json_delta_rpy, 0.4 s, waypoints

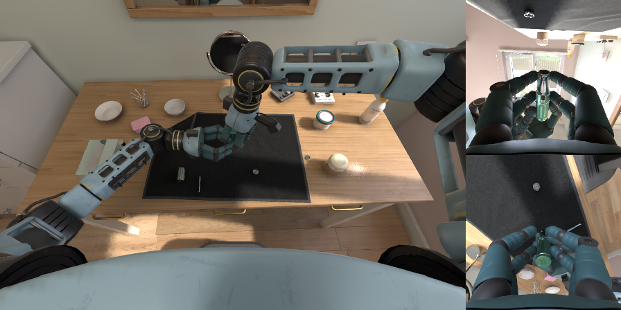R 422 -14 181, 2 10 -99, -85 53 4, 15, tips 19 -17 130, 19 14 129, -19 18 131, -19 -18 131. L 433 12 132, -3 -99 -10, 100 -2 -3, 13, tips 19 15 130, 19 -14 130, -19 -17 130, -19 16 130. Base. Head 0 60. Camera 120 1 616, 49 0 -87, 0 -100 0

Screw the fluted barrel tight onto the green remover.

{"right": {"position": {"x": 0.1, "y": 0.1, "z": 0.0}, "grip": 0.00, "thumb": {"thumb_x": 0.0, "thumb_y": 7.3, "thumb_z": -3.6}, "index": {"index_x": 0.0, "index_y": -9.8, "index_z": -4.3}, "middle": {"middle_x": 0.0, "middle_y": -17.5, "middle_z": -7.6}, "ring": {"ring_x": 0.0, "ring_y": 17.8, "ring_z": -7.4}}, "left": {"position": {"x": -0.1, "y": -0.3, "z": 0.2}, "rotation": {"roll": 0.1, "pitch": -0.1, "yaw": 0.0}, "grip": 0.00, "thumb": {"thumb_x": 0.2, "thumb_y": -16.4, "thumb_z": -7.1}, "index": {"index_x": 1.0, "index_y": 26.2, "index_z": -14.1}, "middle": {"middle_x": 1.0, "middle_y": 29.6, "middle_z": -14.6}, "ring": {"ring_x": 1.0, "ring_y": -30.5, "ring_z": -17.7}}, "base": {"forward": -0.1, "left": 0.1, "turn_left": 0.0}, "head": {"pan": -0.1, "tilt": 0.0}}
